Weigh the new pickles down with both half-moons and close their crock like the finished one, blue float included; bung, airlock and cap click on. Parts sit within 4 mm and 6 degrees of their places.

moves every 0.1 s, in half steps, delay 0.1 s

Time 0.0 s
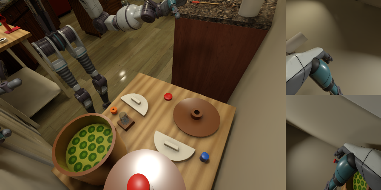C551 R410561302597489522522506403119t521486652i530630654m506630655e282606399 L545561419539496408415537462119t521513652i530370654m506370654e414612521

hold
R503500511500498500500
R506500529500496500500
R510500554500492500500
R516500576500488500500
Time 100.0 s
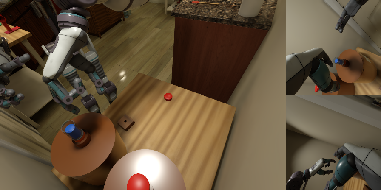C551 R401562330597478513516514402119t521486652i530630654m506630655e274594437 L454571311530591471568501573040t521484653i521401655m508446593e521532437

L563566562502492501500
L561568561502492501500
L563566562500492500500
L563568562500492500500e511514585
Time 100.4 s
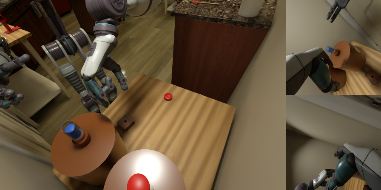C551 R401562330597478513516514402119t521486652i530630654m506630655e274594437 L470585326531591474563501578040t521484653i521401655m508446593e526538455

L561566561502492501500e509508584
L561566561502492501500e504508581
L561568561500492500500e502510580
L563568562500492500500
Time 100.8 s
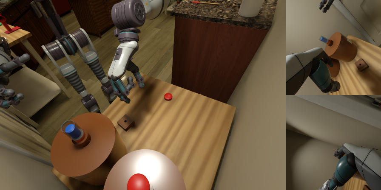C551 R401562330597478513516514402119t521486652i530630654m506630655e275594437 L483599338532591476558501581040t521484653i521401655m508446593e528541473

L563568562500492500500
L563566562500492500500
L561568561502492501500
L561566561502492501500
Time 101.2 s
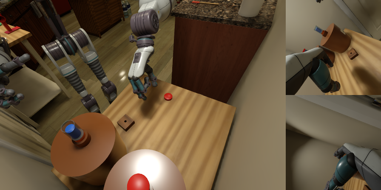C551 R401562330597478513516514402119t521486652i530630654m506630655e274594437 L496613351533592478554501584040t521484653i521401655m508446593e527542489

L561566561500492500500
L561568561499492502500
L561570559500492500500
L555568553500492500500
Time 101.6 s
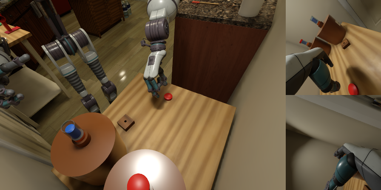C551 R401562330597478513516514402119t521486652i530630654m506630655e274594437 L509628364534592480549502587040t521484653i521401655m508446593e526543502

L538564538e494504522
L524554523500496500500e496506507
L509536508e496508500
L502518501e497508498
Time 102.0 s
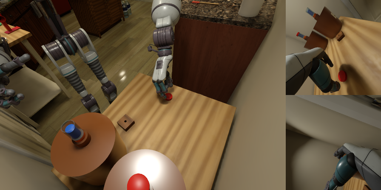C551 R401562330597478513516514402119t521486652i530630654m506630655e274594437 L517640371534592481546502589040t521484653i521401655m508446593e524544507

Le498504499
hold
hold
hold
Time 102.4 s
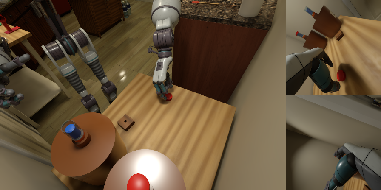C551 R401562330597478513516514402119t521486652i530630654m506630655e275594437 L516641371534592481545502589040t521484653i521401655m508446593e524545507

L501514503
L502526504t500496500i500502500
L502534504t500493500i500505500
L502530501
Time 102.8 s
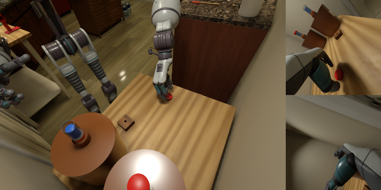C551 R401562330597478513516515402119t521486652i530630654m506630655e275594437 L517645372534592481545501589038t521482653i521401655m508446593e523546507

L499528502t500495500i500505500
L499522502t500496500i500505500
L500512500i500505500
Lt501496500i501505500
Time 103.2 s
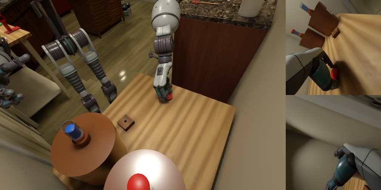C551 R401562330597478513516514402119t521486652i530630654m506630655e275594437 L517650372534592481545501589028t521476653i522408655m508446593e522548506

Lt501496500i501505500
Lt501495500i501505500
Lt501495500i500505500
L500502500t501497499i500502499
L500504500t501493499i500506499m500500497
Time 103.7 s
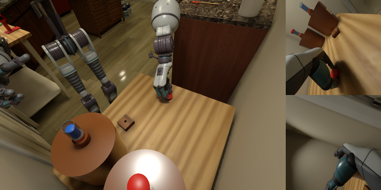C551 R401562330597478513516514402119t521486652i530630654m506630655e275594437 L517650372534592481545501589024t521474654i523412655m508446593e522548505

Lt502489498i501510498m500501496
hold
Lt502488498i501510498m500500496
Lm500500496
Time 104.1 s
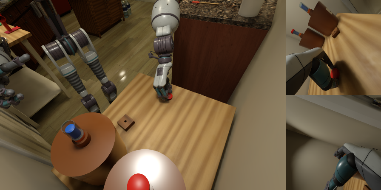C551 R401562330597478513516514402119t521486652i530630654m506630655e275594437 L517650372535592481545501589022t520473653i522413655m508447589e522549505

Lm500500496
Lm500500496
hold
Lm500500496
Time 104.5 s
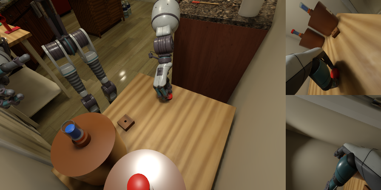C551 R401562330597478513516514402119t521486652i530630654m506630655e275594437 L517650372534592481545501589022t520473653i522413655m508446584e522549505

L500498500
L500490500m500499497
L501478498t502490498i501509498
L501470498t501494499i501505499m500498499
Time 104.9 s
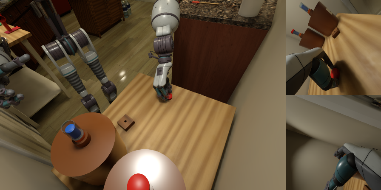C551 R401562330597478513516514402119t521486652i530630654m506630655e275594437 L517649372534592481545501589022t521472653i522413655m508446580e522548506

L500470500t501495499m500499501
L500476500m500500502
L500486500
Lm500500502
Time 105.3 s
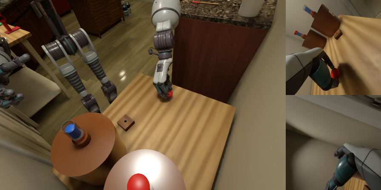C551 R401562330597478513516514402119t521486652i530630654m506630655e275594437 L517644372534592481545501589023t521473653i523413655m508445580e523546507

hold
Lt500494499
L500496500t500493499i501507499
L498482496m500500498
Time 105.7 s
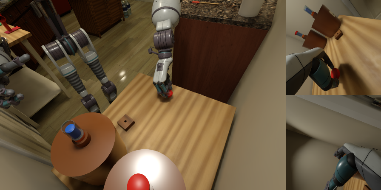C551 R401562330597478513516514402119t521486652i530630654m506630655e275594437 L517643372534592481545501589023t521473653i523413655m508445582e524545507

L492462490500502500500t500492499
L476446474500504500500t500495499i500504499m500500499
L457438459500506500500t500496500m500500502
L442436445502508501500m500501503
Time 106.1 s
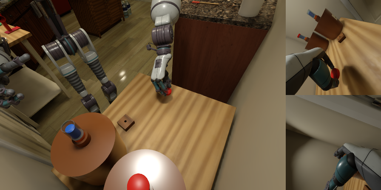C551 R401562330597478513516514402119t521486652i530630654m506630655e275594437 L513634368534592480547502588023t521473653i522413655m508445581e525543507

L437432438502508501500m500501503
L434432434500508500500t500495499
L438432436500508500500e509498438
L437432438500508500500e509494433
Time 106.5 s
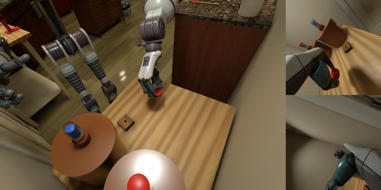C551 R401562330597478513516514402119t521486652i530630654m506630655e275594437 L500620356533592478552501585023t521473653i522413654m508446584e526544497

L437432438500508500500e508494431
L435434437500508500500e504496426
L435434437500508500500
L436430435499508502500t500495499
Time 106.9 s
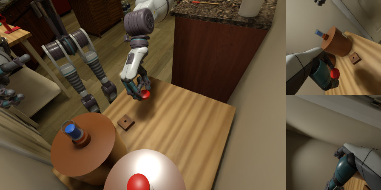C551 R401562330597478513516514402119t521486652i530630654m506630655e275594437 L487606343532592477557501582023t521473653i522413654m508446584e527543483

L437434438501508503500t500494499i501505499
L437432438500508500500i501506499m500499499
L437432438500508500500t500493499m500499498
L435434437500508500500m500499498e491478412
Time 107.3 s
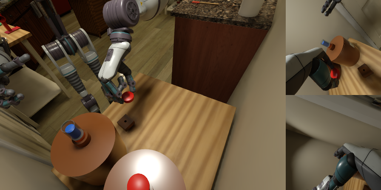C551 R401562330597478513516514402119t521486652i530630654m506630655e275594437 L474592330530592475562501579023t521473653i523413654m508445583e527541466

L436434435500508500500m500500498
L436432435500510500500
L435432437500510500500
L435436437500508500500
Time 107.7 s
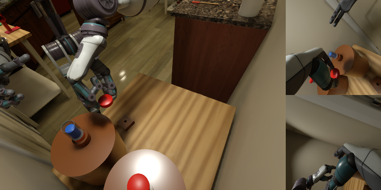C551 R401562330597478513516514402119t521486652i530630654m506630655e275594437 L460578317528592474567501575023t521473653i523413654m508445581e524536447

L432444435500508500500
L429458431499508502500e465476410
L431476432498510499500
L449504449498508499500
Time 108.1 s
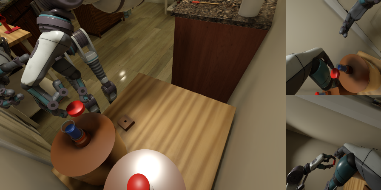C551 R401562330597478513516514402119t521486652i530630654m506630655e275594437 L445568303527592472571501571023t521472653i523413654m508445581e518531428

L469526470
L488528488
L497516498
L502510501
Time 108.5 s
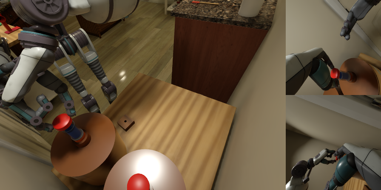C551 R401562330597478513516514402119t521486652i530630654m506630655e274594437 L439571297527592471573500569023t521472653i523413654m508445581e512532419

L502510501
hold
hold
L500500500
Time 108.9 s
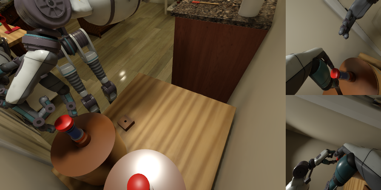C551 R401562330597478513516514402119t521486652i530630654m506630655e275594437 L439573297526592471573501569023t521472653i523413654m508445581e512533420

hold
L500502500
L501510498502500501500
L502518497503500502500
L501522498
L500520500
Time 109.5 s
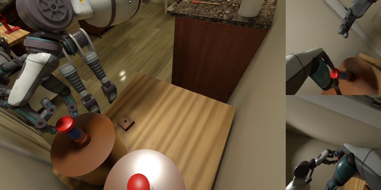C551 R401562330597478513516514402119t521486652i530630654m506630655e275594437 L440574297526592472573501569023t521472653i523413654m508445581e512534420

L500514500
L500508500
hold
hold
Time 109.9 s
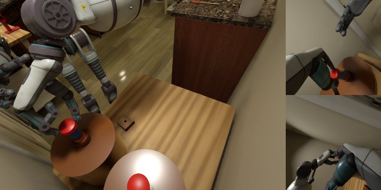C551 R401562330597478513516514402119t521486652i530630654m506630655e275594437 L440578297526593472573500569023t520473653i523413654m508445581e511536420

Lt500495499i500505499
L501498498t500498500i500502500
Lt500501500i500499500
hold
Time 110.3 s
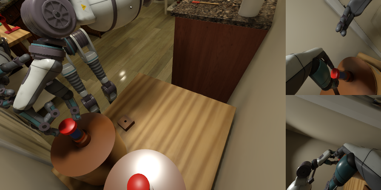C551 R401562330597478513516514402119t521486652i530630654m506630655e275594437 L440577296526593472573501569024t520473653i522412654m508445581e511536420

Lt500501500i500499500
Li500499500
Lt500503500i500497500
Lt500507500i499493500m500501503
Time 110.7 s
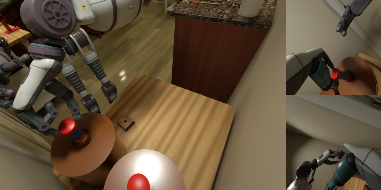C551 R401562330597478513516514402119t521486652i530630654m506630655e275594437 L440577296526593472573501569026t520475653i522411654m508445581e511535420

Lm500501507
L499498502t501504500m500501509
L500486500t501501500i500498500m500500507
L500472500502500501500t501495500i500501500m500499505
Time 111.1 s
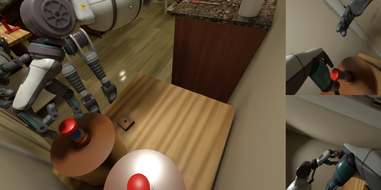C551 R401562330597478513516514402119t521486652i530630654m506630655e275594437 L440577297526593472573501569035t521481653i521405654m508446589e511535420

L501470498508500507500t500493500i500504500
L501476498512500512500
L502484497514500513500t500495500i500504500m500500501
L502486497513500510500t500496500i500504500
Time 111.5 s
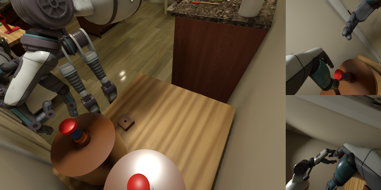C551 R401562330597478513516514402119t521486652i530630654m506630655e275594437 L440572296521595477573500569028t521475653i522408654m508445592e511532419

L501492498508500507500t500496500i500504500
Lt500496500i500504500
L500500500502500501500t500496500i500504500
Lt500496500i500504500
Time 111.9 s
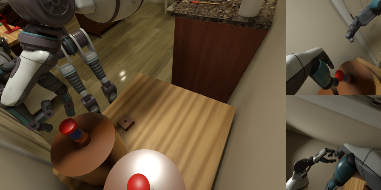C551 R401562330597478513516514402119t521486652i530630654m506630655e275594437 L440570296517597482573500569021t521470653i522412655m509446593e511531417

Lt500495500i501504500
L500500500t500495500i501504500
Lt500495500i500504500
Lt500495500i500504500
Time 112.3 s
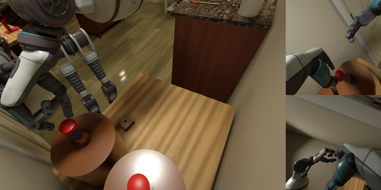C551 R401562330597478513516514402119t521486652i530630654m506630655e275594437 L440570296517597483573500569013t521465653i523417655m508446593e511531417

Lt500495500i500504500
Lt500495500i501504500
Lt500495500i501504500
L500504500t500495500i501504500
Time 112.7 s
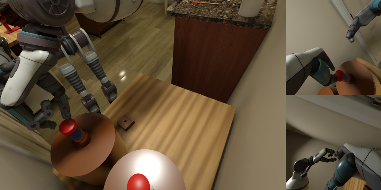C551 R401562330597478513516514402119t521486652i530630654m506630655e275594437 L440570296517597483573500569004t522459654i524422655m508446593e511531417

L501508498t500495500i500504500
L501510498t500495500i500504500
L501508498t500495499i500504500
L500508500t499495499i500504500
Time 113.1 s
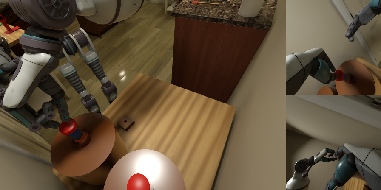C551 R401562330597478513516514402119t521486652i530630654m506630655e275594437 L440572296517597483573500569000t522453654i524426655m508446593e511532417

L500508500i500504500
L500508500t500498500i501504500
L501510498i500505500
L500514500i500505500
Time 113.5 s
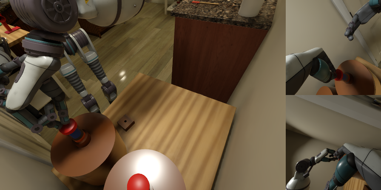C551 R401562330597478513516514402119t521486652i530630654m506630655e275594437 L440573296517597483573500569000t521449653i525431655m508446593e510533417

L500518500t501495499i501506498m500500499e501502503
L502524501t501486496i502514495m500501496
L502536501t502482494i503517493
L503544502t503473489i505527488m500500496
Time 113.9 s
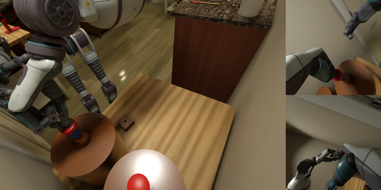C551 R401562331597478513516514402119t521486652i530630654m506630655e275594437 L440575296516597481573501569000t521448653i525433655m508446591e510533417

L503552502t504471487i506529486m500500496
L503554502m500500496
L505548503m500500496
L505534503m500500496
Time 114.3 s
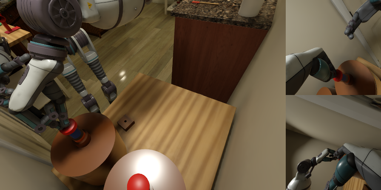C551 R401562331597478513516515402119t521486652i530630654m506630655e275594437 L439575296515597480573503569000t520447653i525434655m509446586e510534418

L503516502t505474489i505526488
L503498502t503492495i502509495m500500502
L503484502t501520500i498482500m500500507
L503480502t502530502i497473500m500500508
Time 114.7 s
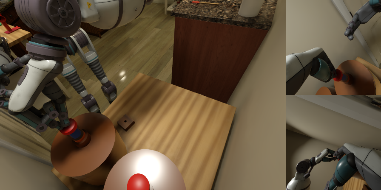C551 R401562330597478513516515402119t521486652i530630654m506630655e274594437 L440575296516597482573501569000t521448652i525433654m509446584e510534418

L500480500t500534502i496469501m500499507
Li498481500m500500503
Lm500500502
Lm500500501
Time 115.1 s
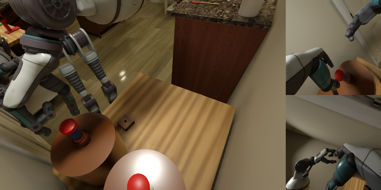C551 R401561330597478513516514402119t521486652i530630654m506630655e275594437 L440572296517597482573500569037t521482654i521402655m509446592e511532417

hold
hold
hold
L499504502
hold
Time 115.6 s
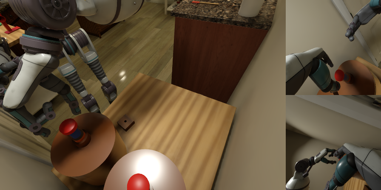C551 R401561330597478513516514402119t521486652i530630654m506630655e275594437 L440572296517597482573500569040t521484654i521401655m509446593e511532417

hold
hold
L500512507
L502522513t500497500i500502500
L502528513t500494500i500505500
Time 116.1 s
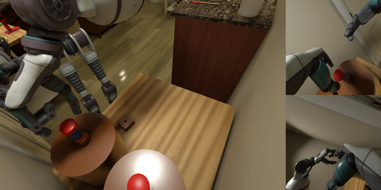C551 R401562330597478513516514402119t521486652i530630654m506630655e275594437 L440573297517597483573500569040t521484654i521401655m509446593e511532417

L502526508
L501526503t500495500i500505500
L500526500t500496500i500505500
Lt500496500i500501500
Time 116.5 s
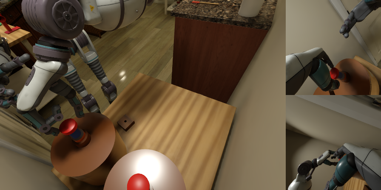C551 R401562330597478513516514402119t521486652i530630654m506630655e275594437 L440578298517597482573500569031t521477654i521406655m509446593e511535420

Lt501496500
L502502501t501495500
Lt500495500
Lt500495500
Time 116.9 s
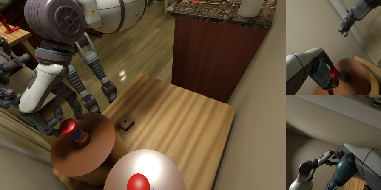C551 R401562330597478513516514402119t521486652i530630654m506630655e275594437 L440580298517597482573500569026t522472654i521406655m509446593e511536420

Lt500495500
Lt500495500
Lt500495500
Lt500498499i500503500
Lt500495498i501508499m500500497
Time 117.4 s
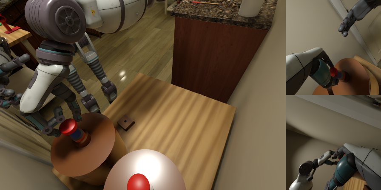C551 R401562330597478513516514402119t521486652i530630654m506630655e275594437 L440580298517597483573500569020t522466654i521406655m509446593e511536420

Lt501491497i502513498m500501496
Lt501489497m500501496
Li501512498m500500496
Lm500500496
Lm500500496
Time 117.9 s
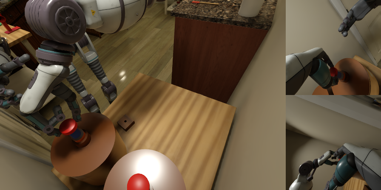C551 R401562330597478513516514402119t521486652i530630654m506630655e275594437 L440580298517597483573500569018t522466653i522408654m509446588e511536420

Lm500500496
hold
Lm500500496
hold
